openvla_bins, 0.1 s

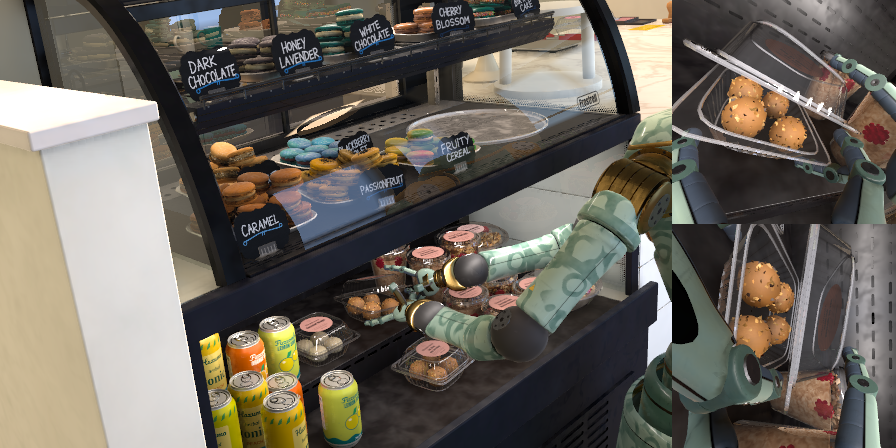R 124 137 1674, -81 27 52, -34 -94 -6, 83, tips 0 -54 94, 0 51 96. L 110 161 1641, -37 -7 92, 79 -55 27, 83, tips 0 45 96, 0 -64 87. Camera 1342, -10 -94 -33

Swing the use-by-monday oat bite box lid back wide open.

128 127 129 128 128 128 240 128 129 128 128 127 128 126 131 125 128 128 128 98 128 120 127 128 139 127
